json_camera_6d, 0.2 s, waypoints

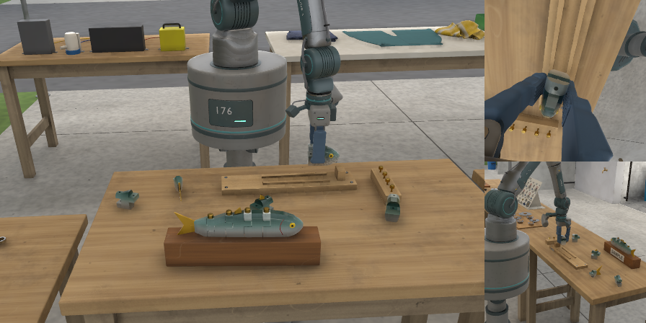R 198 -20 1284, 3 90 44, 3 -44 90, 32. Base. Camera 631, -2 -90 -44
{"arm": {"position": [0.198, -0.020, 1.284], "rotation": [-0.999, 0.011, 0.043, 0.034, -0.441, 0.897], "gripper": 0.032}, "base": [0.000, 0.000, 0.000]}

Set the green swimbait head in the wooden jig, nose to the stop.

{"arm": {"position": [0.186, 0.007, 1.298], "rotation": [-0.998, 0.041, -0.049, -0.062, -0.440, 0.896], "gripper": 0.026}, "base": [0.000, 0.001, 0.000]}
